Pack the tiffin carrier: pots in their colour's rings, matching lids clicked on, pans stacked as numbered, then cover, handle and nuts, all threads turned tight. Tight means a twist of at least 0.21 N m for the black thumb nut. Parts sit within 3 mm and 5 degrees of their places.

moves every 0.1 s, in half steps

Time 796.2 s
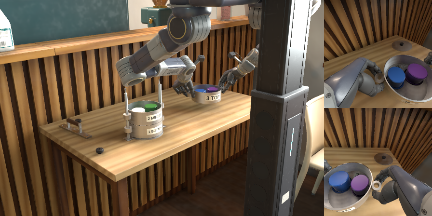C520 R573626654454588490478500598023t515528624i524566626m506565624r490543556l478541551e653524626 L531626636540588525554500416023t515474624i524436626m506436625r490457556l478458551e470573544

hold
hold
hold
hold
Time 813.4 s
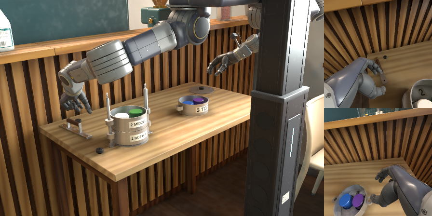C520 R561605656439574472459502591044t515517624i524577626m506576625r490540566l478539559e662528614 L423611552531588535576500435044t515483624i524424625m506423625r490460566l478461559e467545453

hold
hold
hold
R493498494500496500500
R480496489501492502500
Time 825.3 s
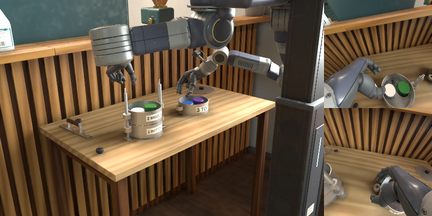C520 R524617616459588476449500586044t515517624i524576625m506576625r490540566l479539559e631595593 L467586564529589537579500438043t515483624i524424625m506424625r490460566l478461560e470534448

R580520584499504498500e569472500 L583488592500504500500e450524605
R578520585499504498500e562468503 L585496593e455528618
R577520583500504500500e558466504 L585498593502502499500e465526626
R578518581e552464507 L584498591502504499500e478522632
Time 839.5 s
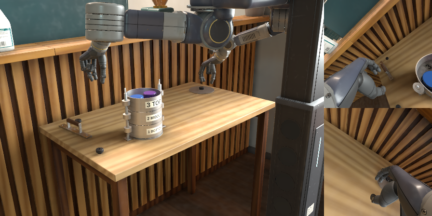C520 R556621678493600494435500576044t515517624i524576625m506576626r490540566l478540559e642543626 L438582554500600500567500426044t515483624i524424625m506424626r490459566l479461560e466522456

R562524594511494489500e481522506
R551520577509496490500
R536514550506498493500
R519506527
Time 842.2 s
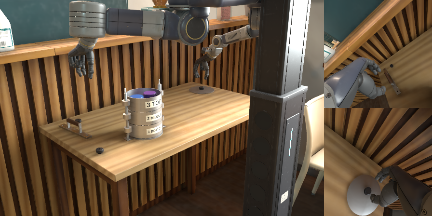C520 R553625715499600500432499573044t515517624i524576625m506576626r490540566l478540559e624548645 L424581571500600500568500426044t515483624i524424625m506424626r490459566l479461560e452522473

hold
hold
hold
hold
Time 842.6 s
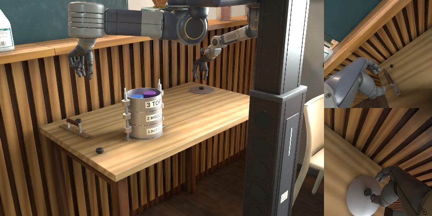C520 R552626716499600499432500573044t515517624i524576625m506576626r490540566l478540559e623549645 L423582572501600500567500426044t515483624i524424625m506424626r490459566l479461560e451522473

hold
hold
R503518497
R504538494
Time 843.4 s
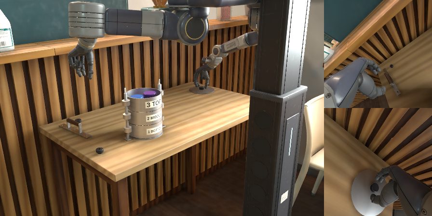C520 R554639714500600500432500573044t515517624i524576625m506576626r490540566l478540559e621557643 L424582571500600500568500426044t515483624i524424625m506424626r490459566l479461560e451522473

R502512499
R501502497e493496505
R501500497m501501500
hold
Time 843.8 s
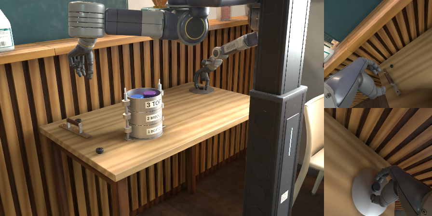C520 R554640715500600501432500573044t515517624i524576625m506576625r490540566l478540559e620557643 L424582571500600500568500426044t515483624i524424625m506424626r490459566l479461560e451522473

hold
hold
Rt500508500i500491500m500492500
Rt500512500i500488500m500488500
Rt500511500i500487500m500488500
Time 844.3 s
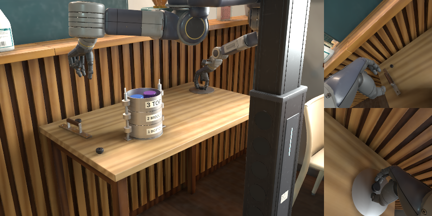C520 R554640715500600500432500573036t515521624i524572626m507572625r490540566l478540559e620557643 L424582571500600500568500426044t515483624i524424625m506424626r490459566l479461560e451522473

Rt500510500i500491500m500489500
Rt500504500i500499500m500499500
Rt501511496i499494497m499495497r500500499l501500499
Rt502524491i498488495m499489494r500500497l501500498
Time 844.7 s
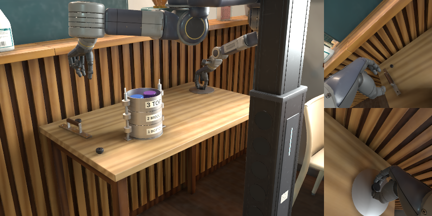C520 R554640715500600500432500573022t515528625i524564626m506565625r490540566l479540559e620557643 L423582571500600500568500426044t515483624i524424625m506424626r490459566l479461560e451522473

Rt504533486i497483493m499484492l501500497
R501490497t504531487r500500497
R501474497t504532487i497482494m499484493r500500497l500500498
R496456484r500500497l500500498
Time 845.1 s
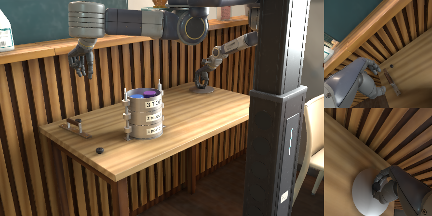C520 R554638714500600500432500573019t515529624i524563625m506564624r490540562l479540556e621556643 L424582572500600500568500426044t515483624i524424625m506424626r490459566l479461560e451522473

R488442455r500500497l500500498
R482438423
R477444401r500501497l500501498
R475450391e535460490
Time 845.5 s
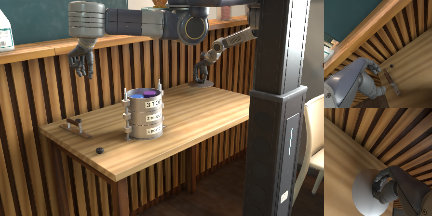C520 R550626700500600501432499573019t515529624i525563625m505563624r490540559l479540554e630545643 L424582571500600500568500426044t515483624i524424625m506424626r490459566l479461560e451522473

R472454388e526478489
R471458387r500501498l500501498e521490489
R471458387
R472456388
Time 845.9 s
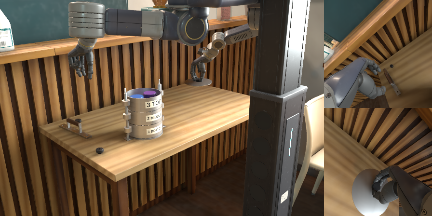C520 R544617675500600501432499573019t515529624i525563625m505563624r490542556l478541551e636542640 L423582571500600500568500426044t515483624i524424625m506424626r490459566l479461560e451522473

R467454388t503532486i496482493m501485494r499502499
R466456389e477508512
R462456390e462504522
R459454394e443506530
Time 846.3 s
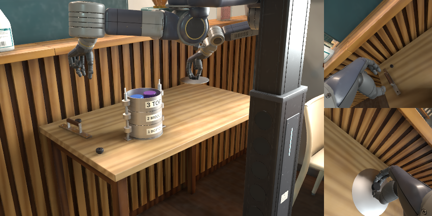C520 R537607651500600501432499574019t515529624i525563625m506564625r490543555l478542551e633544641 L424582571500600500568500426044t515483624i524424625m506424626r490459566l479461560e451522473

R455454395e424510535
R452454399e403508537
R449454400e381506536
R447454401e362502528
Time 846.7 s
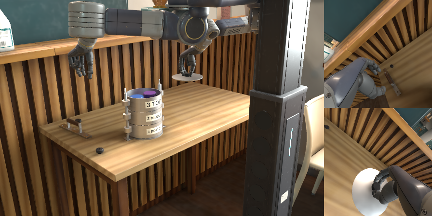C520 R526597629500600501432499573019t514530624i525563625m506564625r490543555l478542551e612546649 L423582571500600500568500426044t515483624i524424625m506424626r490459566l479461560e451522474

R443452402e349498516
R438450406500502500500e344492503
R437452409e344488483
R433452411e349458469
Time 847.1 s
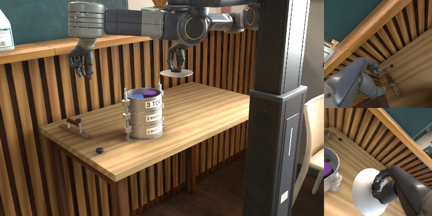C520 R512587608500600501433499574019t514530624i525563625m506564625r490543555l478542551e578545649 L423582571500600500568500426044t515483624i524424625m506424626r490459566l479461560e451522473

R432452411t505532487e364412463
R429450415e382392449 Le499500503
R427450417e399408437
R426456418e410434427
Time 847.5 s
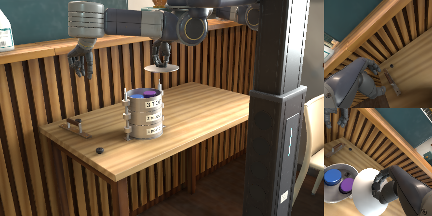C520 R496577589500600501433500574019t515529624i525563625m507564625r490543555l478542551e551525638 L423582571500600500568500426044t515483624i524424625m506424626r490459566l479461560e451521473

R424468419e419462423
R434496428498500501500e432496428
R450536445e449522443
R469556467e469532465
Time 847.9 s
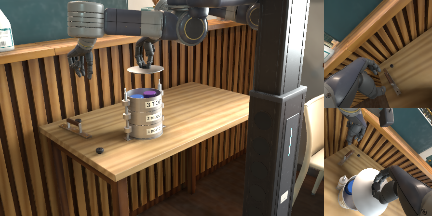C520 R482575575501600500433500574019t515529624i525563625m507564625r490543555l478542551e536522622 L423582571500600500568500426044t515483624i524424625m506424626r490459566l479461560e451521474

R490550487e484528483
R501532497e497514499
R504514500e501508502
hold
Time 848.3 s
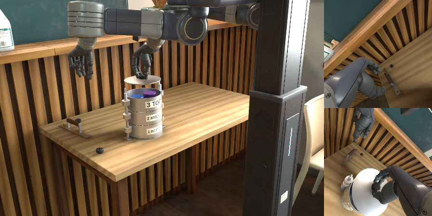C520 R479584572500600500433500574019t515529624i525563625m507564625r490543555l478542551e534526620 L423582571500600500567500426044t515483624i524424625m506424626r490459566l479461560e451521474

hold
hold
hold
hold
R505498502
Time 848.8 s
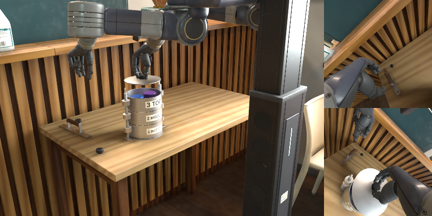C520 R479584572500600500433500574019t515529624i525563625m507564625r490543555l478542551e534526621 L423582571500600500568500426044t515483624i524424625m506424626r490459566l479461560e451521474

Rt505532486i495481492m499484492
R504498500
hold
hold
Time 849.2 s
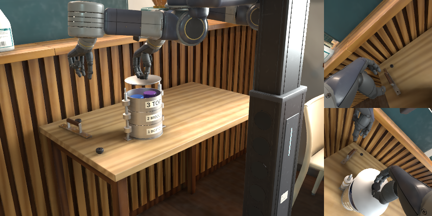C520 R479584572500600500433500574019t516529624i523564625m506563625r490543555l478542551e534526621 L423582571500600500568500426044t515483624i524424625m506424626r490459566l479461560e451521474

R503512501501500502500
R501528502499500503500
R501542502
R503548503e497522499
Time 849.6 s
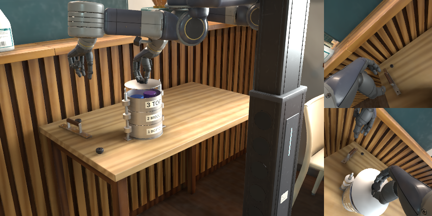C520 R479590572499600499433500574019t517529624i523564625m506563624r490543555l478542551e534530621 L423582571500600500568500426044t515483624i524424625m506424626r490459566l479461560e451521474

R504538500
R504524498t502532487i498480493m500486494
R502516499
R503512501
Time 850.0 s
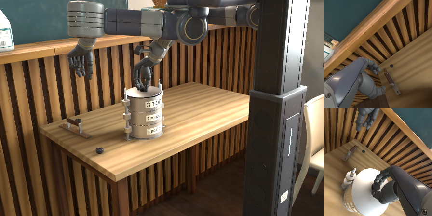C520 R479597572499600499433500574019t516529624i524564626m506563625r490543555l478542551e534533621 L423582571500600500568500426044t515483624i524424625m506424626r490459566l479461560e451521474

R504506500
hold
hold
R502502499t501525491i497485495m500489495 Lt500497500i500503500m500503500
Rt500509498i499495499m500496499 Lt500493499m500504499
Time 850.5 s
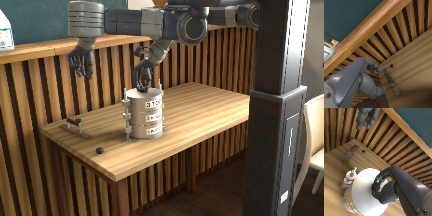C520 R479598572499600500433500574020t516529624i524563626m506563625r490543555l478542551e534533621 L423582571500600500568500426041t515482624i524425625m506426626r490459566l479461560e451521474

Rt500499500i500501500m500501500 Lt500497500m500502500
Rt500498500i500502500m500502500 Lt500493499i500504499m500504499l500500499
Rt500497500i500504500m500503500 Lt500501500i500501500m500499500l501500500
Rt500497500i500505500m500504500 Li500499500m500499500l500500501
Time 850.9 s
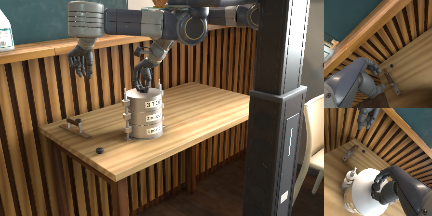C520 R479598572499600499433500574025t516526624i524566626m506566625r490543555l478542551e534534621 L423582571500600500568500426034t515477624i524428625m506428625r490460566l479461559e451521474

Rt500489500i500513500m500513500r500498504l500499504 Ll500500501
Rt499488500i500514499m501514500l500499503
Rt499489500i499512499m501513500r500498507l501498506
Rt499493500i500505500m501508500r500499504l501499503
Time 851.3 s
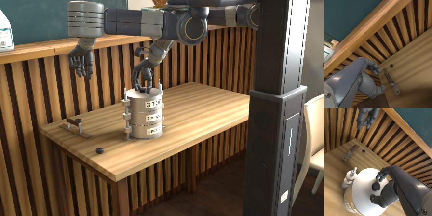C520 R479598572499600499433500574049t516516624i524579625m506578625r490541560l478540555e534534621 L423582571500600500568500426037t515479624i524427625m506427625r490460566l478461560e451521474

R504496500t499496500i500498501l500500503 L504500498500498500500
R504482500t500503500i500499500m500502500r500499504l501500503 L506510493500488500500
R505466502t501516499i500495500m499494500r500500502l501500501 L508522488500474500500
R523458519t502528495i499490499m499487498r500501499l501500499e515474520 L510536481500456500500
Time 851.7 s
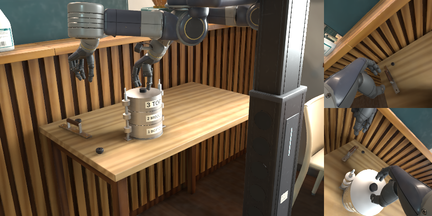C520 R480594573499600499433500574041t516522624i524577625m506579625r490540565l479540558e534532621 L424586569501600500577500437037t515479624i524427625m506427625r490460566l478461560e451522474

R542456539t500500501i500498500m500496500r500500501l500500501e535468544 L507546480500444500500
R562464563t499490501m500500501e559472565 L503552486500438500500
R580474580r500500502e578484574 L498554490500436500500
R587478588r500500501e597486579 L490552497498436501500
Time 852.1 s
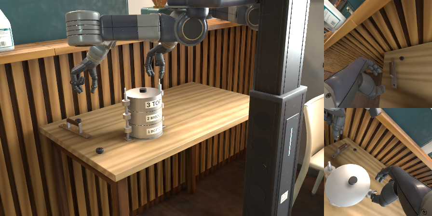C520 R494586588499600499433500574043t515518624i523576625m506576625r490540566l478539560e546526634 L423597566501600501598499479037t515479624i524427625m506427625r490460566l478461560e448528481

R589484587e608482570 L484552502498436501500
R589488585e620484561 L479554506500436500500
R588484583502498499500e637486555 L473554513501436502500
R589484585e652484540 L467554520501438502500
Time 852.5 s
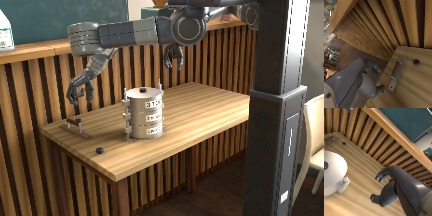C520 R513583607499600500432499574044t515517624i523576625m506576625r490540566l479539560e573523649 L417610568500600500596500527037t515479624i524427625m506427625r490460566l478461560e444537497

R589486587e667484523 L461552527500438500500
R586486584e669488502 L457550533498440501500
R583486581e669494481 L456548535498442501500
R583486583e668498457 L460540529500452500500
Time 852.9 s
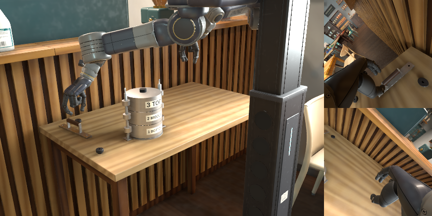C520 R531580625499600500432499573044t515517624i523576625m506576625r490540566l479539560e611520650 L408621576501600500575500566037t515479624i524427625m506427625r490460566l478461560e446547518

R586486584499500498500e666500437 L468528522501466502500
R589486585e654504418 L480514510501480502500
R589486585e631506408 L493504503
R586492584e606512409
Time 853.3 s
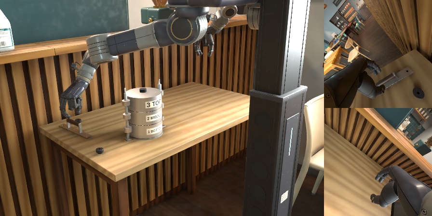C520 R550577644499600499432500573044t515517624i523576625m506576625r490540566l479539560e645521633 L404624579500600500566500575037t515479624i524427625m506427625r490460566l478461560e450550529

R580502580502500499500e576516422
R560514558e545516447
R535524533
R514520514
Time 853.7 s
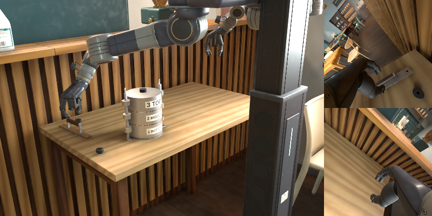C520 R561581656500600500432500573044t515517624i523576625m506576625r490540566l479539560e657524621 L404624579500600500566500575037t515479624i524427625m506427625r490460566l478461560e449550529

hold
hold
hold
hold
hold
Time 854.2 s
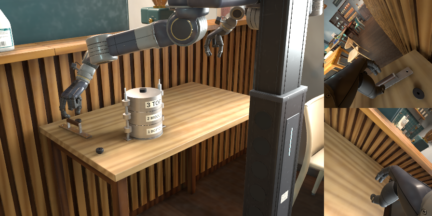C520 R561582656500600500432500573044t515517624i523576625m506576625r490540566l479539560e657525620 L404624578500600500566500575037t515479624i524427625m506427625r490460566l478461560e449550529

hold
R498498496
hold
hold
hold
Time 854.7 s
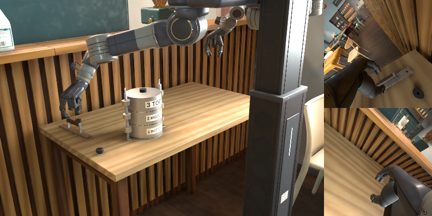C520 R561581655500600500432500573044t515517624i523576625m506576625r490540566l479539560e657525621 L404624579500600500566500575037t515479624i524427625m506427625r490460566l478461560e449550529

L500510496
L500522496
L501532497
L501536497
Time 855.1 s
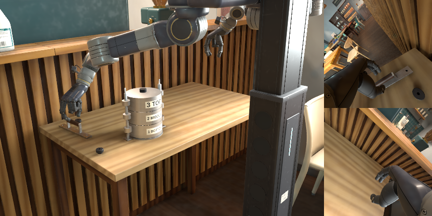C520 R561581655500600500432500573044t515517624i523576625m506576625r490540566l479539560e657525621 L404629578500600500566500575037t515479624i524427625m506427625r490460566l478461560e450553529

L501528497
L502520499
hold
L501502497
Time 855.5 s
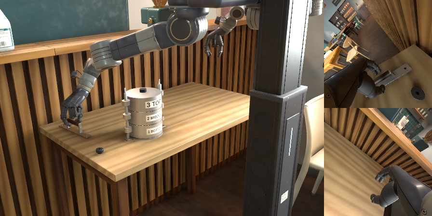C520 R561581655500600500432500573044t515517624i523576625m506576625r490540566l479539560e657525621 L404634578500600500566500575037t515479624i524427625m506427625r490460566l478461560e452555531

hold
hold
Lt500497500i500504500m500504500
Lt500496500i500505500m500505500
Lt500496500i500505500
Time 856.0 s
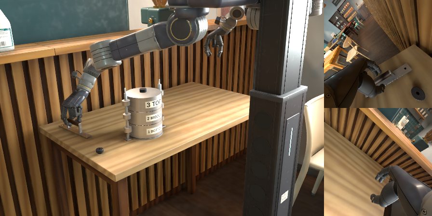C520 R561581655500600500432500573044t515517624i523576625m506576625r490540566l479539560e657525621 L404634578500600500566500575030t515476624i524431625m506431625r490460566l478461560e452556531

Lt500497500i500505500m500505500
Lt500497500i500505500m500505500
Lt500497500i500505500m500505500
Lt500497500i500505500m500505500
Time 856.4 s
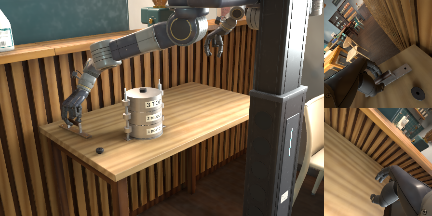C520 R561581655500600500432500573044t515517624i523576625m506576625r490540566l479539560e657525621 L404634578500600500566500575021t515473624i524436625m506437625r490460566l478461560e452556531

Lt500497500i500505500m500505500
Lt500497500i500505500m500505500
Lt500496500i500505500m500499500
Lt499500500i500501500m500501500
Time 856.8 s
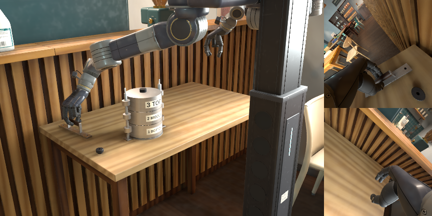C520 R561581655500600500432500573044t515517624i523576625m506576625r490540566l479539560e657525621 L404634578500600500566500575015t515471624i524440626m506439626r490460566l478461560e452556531

Lt500493498i499504498m500504498r500500499l500500499
Lt501486496i498508497m499508497r500500497l501500497
Lt502481494i498510496m499509496
R500498496 L501494497r500500497l501499497
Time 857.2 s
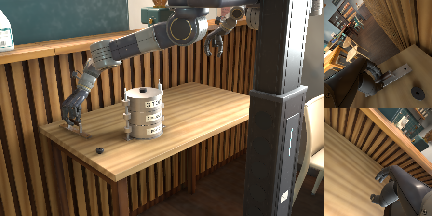C520 R561581655500600500432500573044t515517624i523576625m506576625r490540566l479539560e657525621 L404634578500600500566500575013t515469624i524441625m506441625r490460563l479461558e452556531

R490500487500494500500 L501478497t502481494i498510497m500509496r500500497l501499497
R477500475500484500500 L505458496501502502500
R459502456500472500500 L521440483501512502500r500500497l500500498e476468451
R443502439500462500500 L539428469500524500500l500500498e469458424
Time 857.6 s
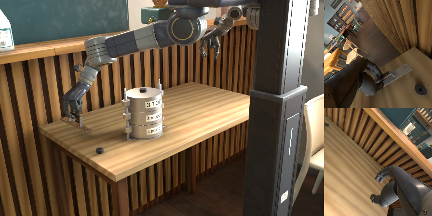C520 R554582649500600500421500562044t515517624i523576625m506576625r490540566l479539560e654525624 L407624576499600500571500570012t515469624i523442625m507441625r490460560l479460554e449552525

R436502433500458500500 L552426459500536500500r500499497l500500498e472456410
R437502435501460502500 L561430454500544500500e480458402
R433502432501458502500 L569430452499548498500r500499498l500499498e488458408
R427504426500454500500 L581422454499552498500e495448409
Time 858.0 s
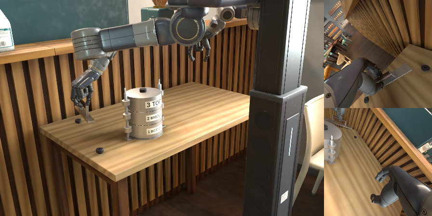C520 R541583636500600500407500537044t515517624i523576625m506576625r490540566l479539560e644526635 L419610568499600500588501547012t515469624i523442626m507441625r490459557l479460552e444542504

R424504425500452500500 L587416458499558498500e502440410
R428504428500452500500 L590414466499560498500r500499499l500499499e509444421
R440504438500460500500 L594414477500560500500e513444432
R459502456501474502500 L597412489500562500500e515444446
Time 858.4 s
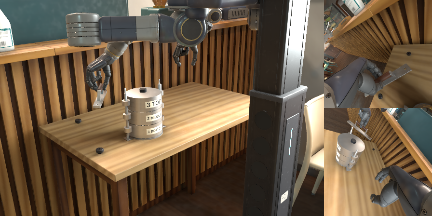C520 R524584619501600500400501501044t515517624i523576625m506576625r490540566l479539560e625527647 L441590560499600501600501499012t515469624i523442625m507442625r490458556l478458551e446529486

R479498476501484502500 L597410499499562498500e516448465
R494498491 L598410512499560498500e511452480
L598414523500560500500e506466500
L595416532500558500500e496486521
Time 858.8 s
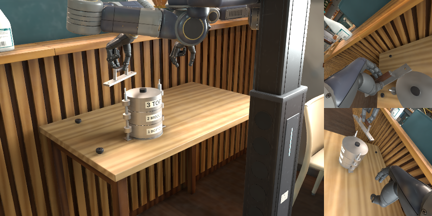C520 R522584617500600501400500496044t515517624i523576625m506576625r490540566l479539560e621528648 L459573562499600500592501461012t515469624i523442625m507442625r490458556l478458551e448519481

L589430537499558498500e488506535
R502500499 L578460537499558498500
L565500532501548497500
L545544521502524499500
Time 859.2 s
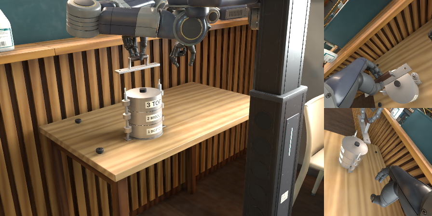C520 R522584618500600501400500497044t515517624i523576625m506576625r490540566l479539560e621528648 L477567571500600500568500426012t515469624i523442625m507442625r490458556l478458551e446521488

L528566510
L515560505502502499500
L505538502
L502516499
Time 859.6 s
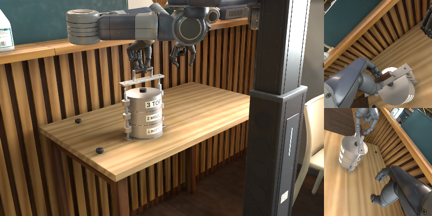C520 R522584618500600501400500497044t515517624i523576625m506576625r490540566l479539560e621528648 L479578572500600501567501425012t515469624i523442625m507442625r490458556l478458551e445528492

hold
hold
Lm499508497r499499500
L500498500497498497500e499492503
